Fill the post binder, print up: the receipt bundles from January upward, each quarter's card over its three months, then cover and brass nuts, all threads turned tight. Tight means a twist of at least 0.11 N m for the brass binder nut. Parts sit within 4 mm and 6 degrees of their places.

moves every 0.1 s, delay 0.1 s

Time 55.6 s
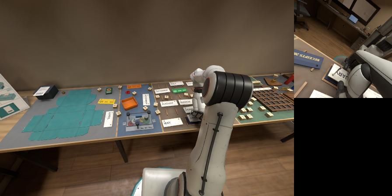C544 R593665368504600499512499401030t523532657i524602658m509564589r486561579l468559572e556555313

R500505499
R499503499
hold
R500501499
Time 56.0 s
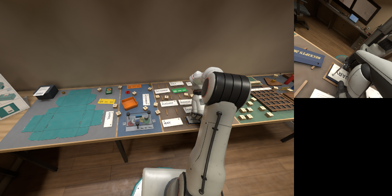C544 R593668368504600499512499401030t523532657i524602658m509564589r486561579l468559572e556555313

hold
hold
Rt501508497i500493498
hold
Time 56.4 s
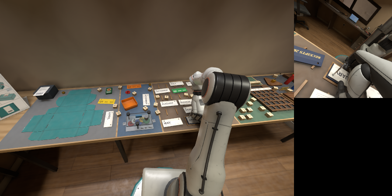C544 R593669368504600500512499401030t523532657i524602658m509564589r486561579l468559572e556555313

Rt501506498i500495499
Rt500502500i501498500
R500498500t499499502i500500501
R500497499t498499503i500501503
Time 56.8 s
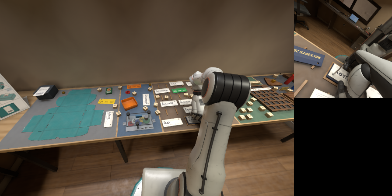C544 R593669368504600500512499401030t523532657i523602658m509564589r486561579l468559572e556555313

R500497499t498497504i499503504
R500496499t498498502i499503504m500498506r500498505l501498504
R500493499t499498501m500497510
R500484499t500499501m500497511r500497510l501497508
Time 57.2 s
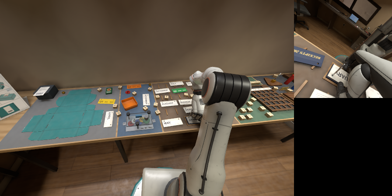C544 R593667368504600500512499401033t521529661i522605663m509563592r486560582l469558574e556555313

R500475499500500501500m500500509r500499506l501500505
R500463499500500502500t501499501m500501506r500500505l501499503
R500454499500500502500m500501504r500500503l501500502
R501449500500498502500r500500503l500500502
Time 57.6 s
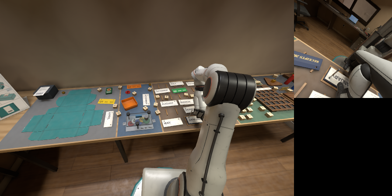C544 R593654368502600500512500401034t522528662i522605663m509562604r486559589l469556580e554551307

R502451502500493502500l500500502
R503468506499482501500m500500501r500499502l501500503
R503487510499471500500l501500502
R504498512499465499500r500499502l501500502
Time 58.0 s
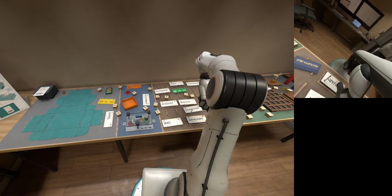C544 R594637371499600500532501405034t522528662i522605663m509562605r486558593l470556584e551547303

R504499512500464499500
R504499512501464499500
R504499511501464499500
R504499511501465500500
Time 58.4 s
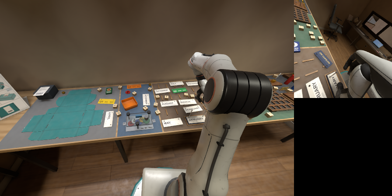C544 R596637376499600500576500435034t522528662i522605663m509562605r486557594l470556585e547543295

R504499512501464500500
R504499512501464499500
R503500512501464499500
R504500512502463500500
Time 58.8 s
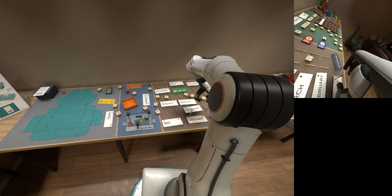C544 R598637382500600499599500484034t522528662i522605663m509562605r486557594l470556585e545539285

R504499512502464500500
R504498511502464500500
R504499511502465500500
R504499511502467500500
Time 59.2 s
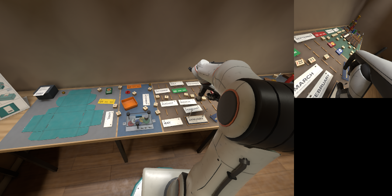C544 R600637387500600498592501539034t522528662i522605663m509562605r486557594l470556585e545537276

R504499510502469500500
R504499509502473500500
R503499507502478500500
R503499507502479500500
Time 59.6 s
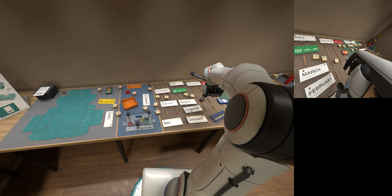C544 R601637392500600499567501574034t522528662i522605663m509562605r486557594l470556585e546537274

R503499506501479501500
R504500506501480501500
R504500507501481501500
R503499507501481501500
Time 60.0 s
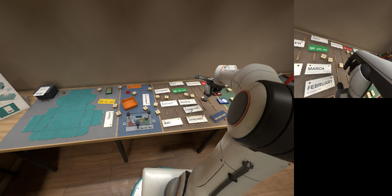C544 R603637395500600499541501591034t522528662i522605663m509562605r486557594l470556585e549538277

R503499507501479500500
R503500507501478501500
R503500508501477501500
R503508508501477501500
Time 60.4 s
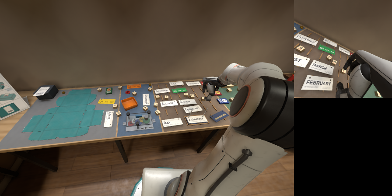C544 R604637398501600499509501600034t522528662i522605663m509562605r486557594l470556585e554540283

R503522508501478501500
R503529505501484501500
R502527502501492501500
R500518500
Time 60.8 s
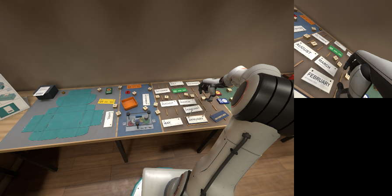C544 R605646401501600500480500598034t522528662i522605663m509562605r486557594l470556585e562544291

hold
hold
hold
hold
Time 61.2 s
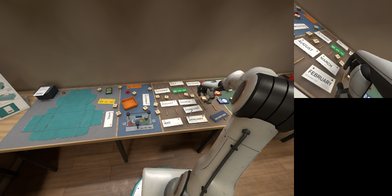C544 R605649401500600500480500598034t522528662i522605663m509562605r486557594l470556585e562544291

hold
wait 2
R490503494
R478507489
R466511485
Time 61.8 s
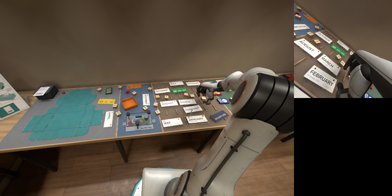C544 R600651399500600500480500598034t522528662i522605663m509562605r486557594l470556585e560543289

R460514482500501500500
R460520481
R466523484
R479523490
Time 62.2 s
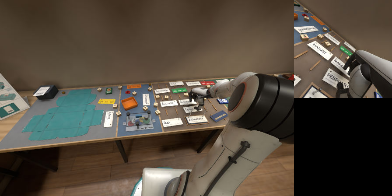C544 R584660392501600501481500598034t522528662i522605663m509562605r486557594l470556585e553540283

R491520495
R498512498499500501500
hold
hold
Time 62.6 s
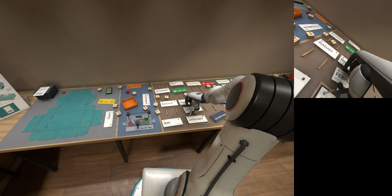C544 R582666391500600500481500598034t522528662i522605663m509562605r486557594l470556585e554540285

hold
hold
R501503500
R501506500
R501505500
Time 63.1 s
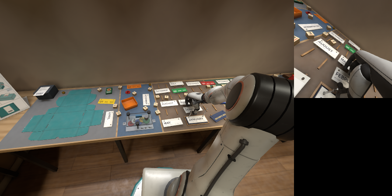C544 R582667391500600500481500598034t522528662i522605663m509562605r486557594l470556585e554541286

R500502500t500502497i500498497
R500502500t500503499i500497499m500500499r500500499l500500499
R500503499t500502497i500498497m500499500r500500499l500499500
R500503499t501504495i501496495m500500501r500499500
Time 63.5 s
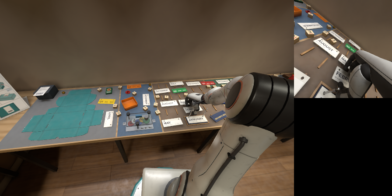C544 R582668391500600499481500598031t522530660i522603661m509562605r486557593l470556584e555541287

Rm500500501r500500501l501500500
R499500499t500501500i500501501
Rt499500503i500498501m500500498r500501499l500501499
Rt499502503i500497501m500499495r500500496l500500496
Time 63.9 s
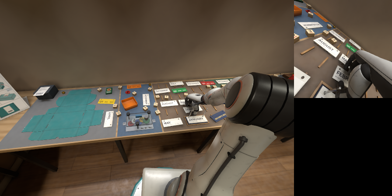C544 R582669391500600500481500598029t522532658i523602659m509562606r486557594l470556584e555541287

Rr500500496
Rt501503499i501497498m500500495r500500496l501501496
Rr500501496l501501497
R500500500m500501497
R500499500t500502499m500501498r500501498
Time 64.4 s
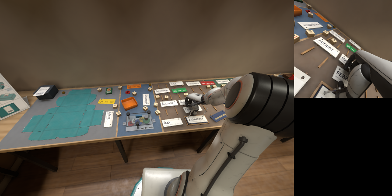C544 R582669391500600499481500598028t523532658i523601658m509562599r486558588l470557579e555541287

R500498499
R500498499
Rt500504498i500496498m500500499r499501498l500501499
R500497500m500500498l500501498
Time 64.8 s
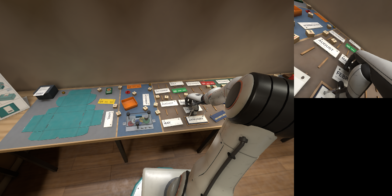C544 R582668391500600500481500598029t523532658i523601658m509562597r486558587l470557578e555541287

R500495500t500505498i500495498m500500497r499501497l500501498
R500493499t501506498i501495498m500500497r500501497l500501498
R500490499t501507498i501494498m500501497r500501497l500501498
R500484499t501508498m500501497r500501497l500501498
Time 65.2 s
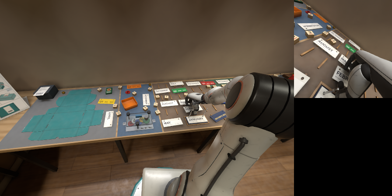C544 R582666391500600500481500598029t523531658i523601657m509563594r486559584l469558576e554540286

R500477500i501493498m500501497r500501497l500500498
R500466500
R500457499
R501451498t500508497m500500498r500501499l501501499
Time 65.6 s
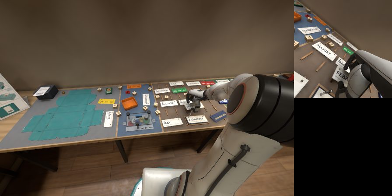C544 R582654391500600500481500598030t523531658i523601657m509564591r486560581l469559573e550538279

R505453497500500500500
R518462490500501500500
R531474483499503500500
R538486479499504500500
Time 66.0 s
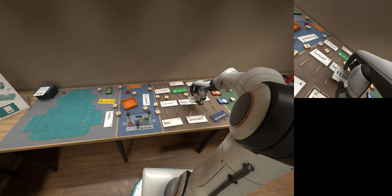C544 R588636388500600500482500598030t523531657i523601658m509564589r486561580l469560573e548537272

R537493480500504500500
R528496484500503500500
R520497489499502500500
R510499495
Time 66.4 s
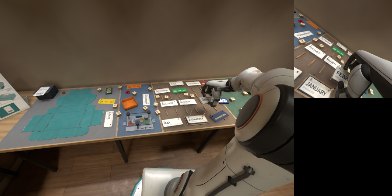C544 R601633381500600501487499599030t523531657i523601658m509564589r486561580l469560573e549537271

hold
R499500499
hold
hold
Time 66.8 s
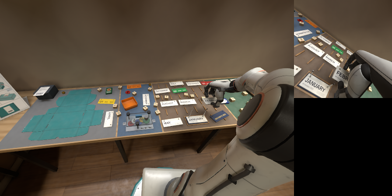C544 R603633380500600500488500599030t523531657i523601658m509564589r486561580l469560573e550537271

hold
hold
R493504495
R486510489500501499500
R480515484
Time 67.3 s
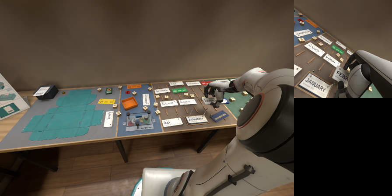C544 R601634378500600500488500599030t523531657i523601658m509564589r486561580l469560573e547536269

R476518482
R477515483500500499500
R481510486
R485505488
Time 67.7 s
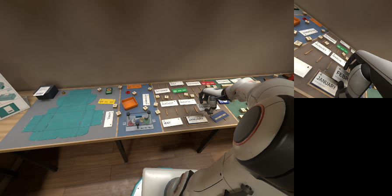C544 R592641371502600500489500599030t523531657i523601658m509564589r486561580l469560573e542535262

R488503490
R493501494
hold
R500500500
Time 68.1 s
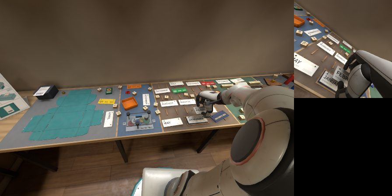C544 R588643368502600500489500599030t523531657i523601658m509564589r486561580l469560573e540535259

hold
hold
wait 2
R498499499
R496499499
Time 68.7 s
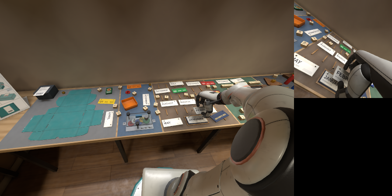C544 R588643368502600500489500599030t523531657i523601658m509564589r486561580l469560573e540535259

R495499499
R495499499
R495499498
R495500498499500501500
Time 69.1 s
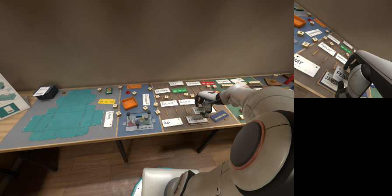C544 R585643368502600500489500599030t523531657i523601658m509564589r486561580l469560573e539535258

R494500498
R494500498
R495500498
R496501499
